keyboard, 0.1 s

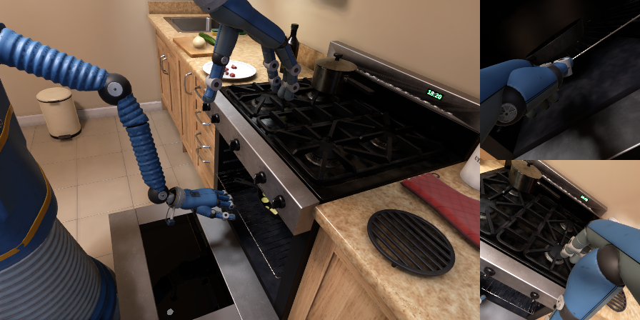R 35 273 666, 0 100 0, 91 0 41, 154, tips 26 -17 196, 37 167 199, 7 168 200, -22 168 194. L -43 1011 914, 31 94 14, -86 34 -38, 0, tips 106 -152 127, 41 -130 167, 9 -136 178, -24 -126 169. Camera 1425, 4 59 81, 100 -7 0

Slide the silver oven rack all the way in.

L> d6 w2
